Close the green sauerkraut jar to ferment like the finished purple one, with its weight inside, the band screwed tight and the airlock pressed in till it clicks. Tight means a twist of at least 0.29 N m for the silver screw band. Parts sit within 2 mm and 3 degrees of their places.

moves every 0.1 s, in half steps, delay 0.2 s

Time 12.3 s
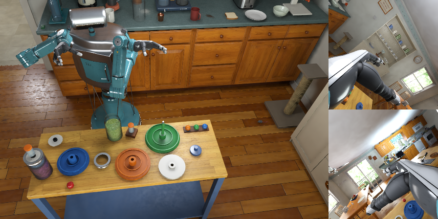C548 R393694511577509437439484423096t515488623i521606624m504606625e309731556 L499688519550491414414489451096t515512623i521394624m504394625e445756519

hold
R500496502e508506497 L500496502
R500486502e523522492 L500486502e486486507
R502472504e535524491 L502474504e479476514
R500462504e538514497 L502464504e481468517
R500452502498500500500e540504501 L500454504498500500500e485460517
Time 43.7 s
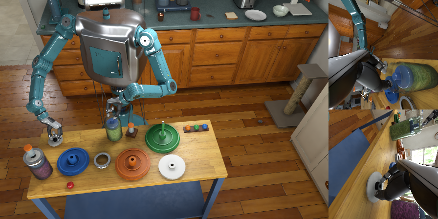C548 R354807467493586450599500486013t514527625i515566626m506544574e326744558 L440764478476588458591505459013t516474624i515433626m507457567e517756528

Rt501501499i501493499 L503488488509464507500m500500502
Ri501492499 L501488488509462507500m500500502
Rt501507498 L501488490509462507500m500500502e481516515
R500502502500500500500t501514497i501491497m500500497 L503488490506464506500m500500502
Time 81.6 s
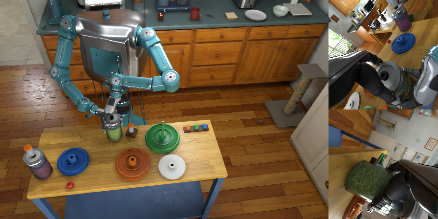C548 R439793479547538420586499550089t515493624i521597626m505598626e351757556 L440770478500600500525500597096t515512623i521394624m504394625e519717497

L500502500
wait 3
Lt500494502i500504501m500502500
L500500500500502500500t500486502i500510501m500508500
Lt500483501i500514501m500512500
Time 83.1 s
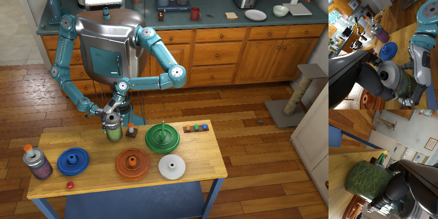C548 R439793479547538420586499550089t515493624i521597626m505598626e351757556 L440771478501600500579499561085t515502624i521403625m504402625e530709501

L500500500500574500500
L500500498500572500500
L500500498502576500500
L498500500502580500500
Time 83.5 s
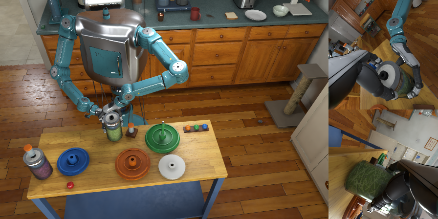C548 R439793479547538420586499550089t515493624i521597626m505598626e351757556 L440771478501600499600500508085t516502624i522403625m504403625e529703500

L498500500500586500500
L498500502500592500500
L498500502500596500500
L498500502500598500500
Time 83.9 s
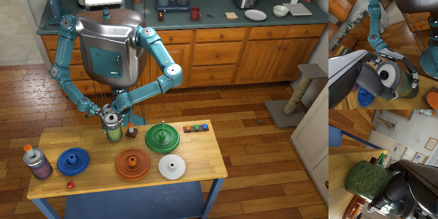C548 R439793479547538420587499550089t515493624i521597626m505598626e351757556 L440771478500600499585500448084t516502624i522403625m504403625e520707495

L498498502500588498500
L498498502502570498500e433498483
L500498502502546498500t497476500
Lt493476500
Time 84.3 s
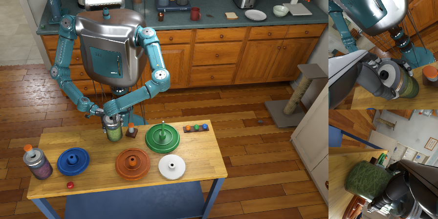C548 R439793479546538420587499550089t515493624i521597626m505598626e351757556 L439771478499600500539500408084t520502624i520403625m503403625e504709490

L502498504500508498500t489476500
hold
Lt491477501
L502498502500502500500t494489501i501508501m501503500
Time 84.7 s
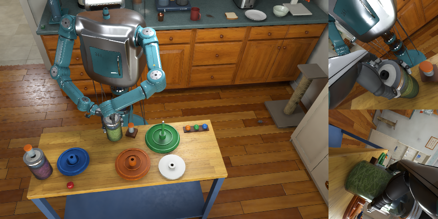C548 R439793479545538419587499549089t515493624i521597626m505598626e351757556 L439771478499600499532500405084t522502624i519403625m503404625e502709489

L502500502500496500500t501500500i500499500m500499500
L502500502502492498500t501500500
L500498502502490498500t501501500i500498500m500498500
L500500500500492500500t501501500i500498500m500498500
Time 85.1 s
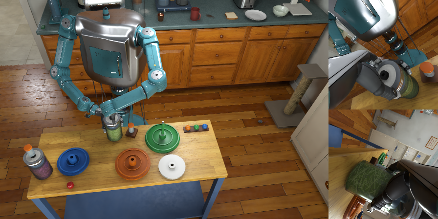C548 R439793479546538419587500549089t515493624i521597626m505598626e351757556 L440771478500600500536500407088t521505624i519401625m503403625e503709490

L500500500t501502500i500497500m500496500
L502486500500506500500t498507499i501495500m501492500
L502464500500518500500t495507499i501495500m501494500
L514454503499518510500t495503500i501498500
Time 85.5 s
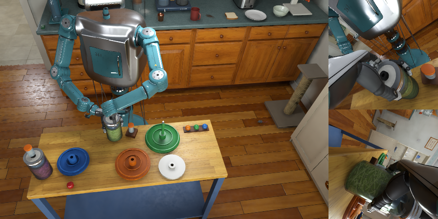C548 R439793479546538420587499550089t515493624i521597626m505598626e351757556 L440770478500600500538500407096t521509624i519397625m503398625e504708490

L538454505500510522500t496500500i501500500m501499500
L559464510498504530500t498498500i501500500e592490527
L569480513497504534500t499499500e601496539
L571510513494504533500e596508547
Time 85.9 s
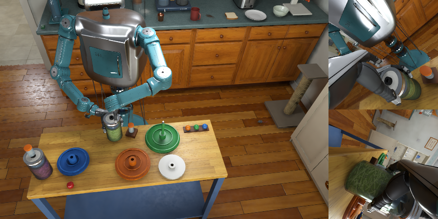C548 R439793479546538420587499550089t515493624i521597626m505598626e351757556 L447761479486599499529503404096t516512623i521396625m504395625e515705493

L571546513492504529500
L565572513490504525500
L555582512490504521500
L539576509491502513500
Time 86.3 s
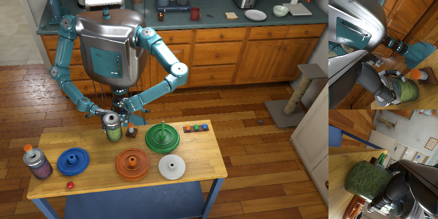C548 R439793479546538420587499550089t515493624i521597626m505598626e351757556 L461768482464593493525503403096t516511623i521397625m504394625e534709504

L520558505494500506500
L508536501
hold
hold
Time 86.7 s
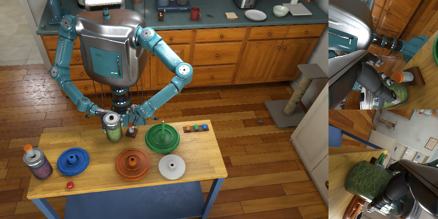C548 R439793479546538420587499550089t515493624i521597626m505598626e351757556 L466781483458590489525500403096t516511623i521397625m504394625e538714508

hold
L498516500t499492501i500502500m500504500
Rt497522503i500479501m500491500 L498536500500502498500t499486501i500508500m500509500e487508493
L500546500t500484501i500510500m500512500
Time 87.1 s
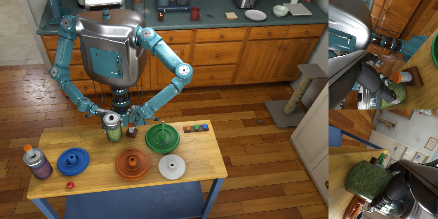C548 R439793479546538420587499550089t515493624i521597626m505598626e351757556 L466783483458590489525500403096t516510623i521398625m504395625e537714508

L500548498t500487500i500508499m500512500
L500544500t500487500i500509499m500512500
L500534500t500486500i500511500m500512500
L500518500t500486500i500512500m500512500
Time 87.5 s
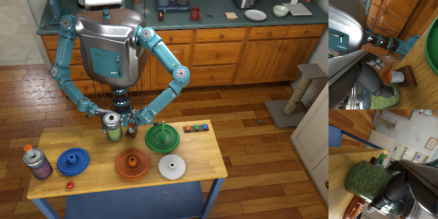C548 R439793479546538420587499550089t515493624i521597626m504597626e351757556 L466793483458590490524500403066t515491624i521410625m504410625e534718507

Lt500489500i500512500m500512500
Lt500491500i500512500m500512500
L500500500t500492500i500512500m500512500
Lt500491500i500512500m500512500
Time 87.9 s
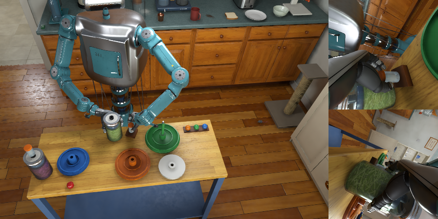C548 R439793479546538420587499550089t515493624i521597626m504597626e351757556 L466795483458590490524500403036t515477624i521426625m504426625e533719507

Lt500501500i500501500m500500499
Lt501494498i500502499m500499499
Lt501487496i500505498m500500499
Lt501485496i500508498m500503499
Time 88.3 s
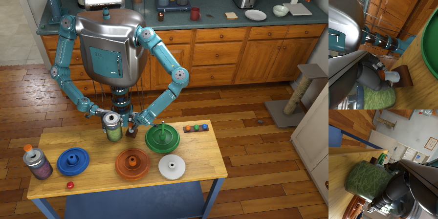C548 R439793479546538420587499550089t515493624i521597626m504597626e351757556 L466795483459590490524500403028t515474625i521431626m504431625e533719507

Lt501486496i500511497m500506498
Lm500507498
hold
L500496500
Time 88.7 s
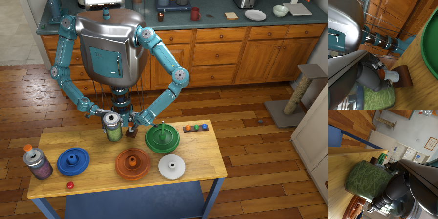C548 R439793479546538420587499550089t515493624i521597626m504597626e351757556 L466795483459590490524500403025t515472624i521432625m504432625e533719507

L500480500
L502462498
L504450496500498500500
L506442494502494500500
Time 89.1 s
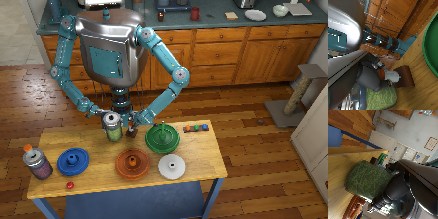C548 R439793479546538420587499550089t515493624i521597626m504598626e351757556 L466791483459590489524499403025t515472624i521432625m504432625e535717507

L513428481502486500500e523464508
L518416473502480500500e525460510
L518408469504476502500e525464514
L510406469504474502500e521466512
